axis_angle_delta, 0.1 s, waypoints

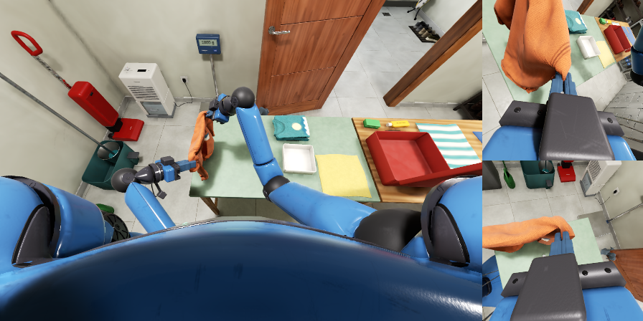R 577 130 1138, 36 61 -70, 93 -17 33, 3. L 378 198 1076, 51 -68 -52, -59 -72 37, 6. Base. Head 0 63. Camera 93 0 1663, 45 0 -89, 0 -100 0

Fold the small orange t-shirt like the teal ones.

right position: 0.0 -0.1 -0.1; rotation: 0.84 -0.52 0.12 0.4; gripper: 0.0
left position: 0.0 -0.1 -0.1; rotation: 0.43 0.90 0.02 0.6; gripper: 0.7
base: 0.0 0.0 0.0
head: 0.1 0.0
